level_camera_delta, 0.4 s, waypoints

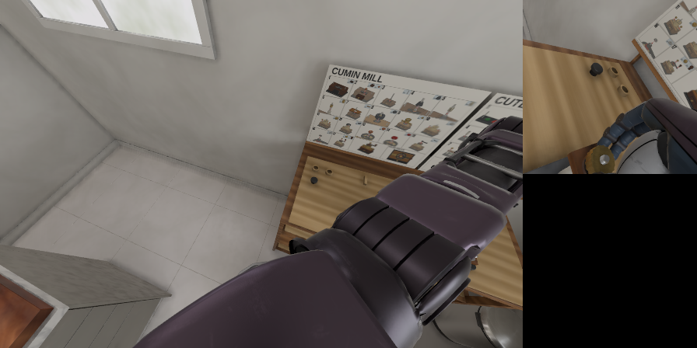R 391 643 210, -1 100 0, -24 0 97, 20, tips 12 22 104, 20 55 105, 5 53 105, -8 36 47, -18 36 43. Base. Head -30 57. Camera 765, 0 84 54, 100 0 0

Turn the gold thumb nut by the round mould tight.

R498500500500507500485t510521493i498487496m500491497r500500499l500500500 B500500500
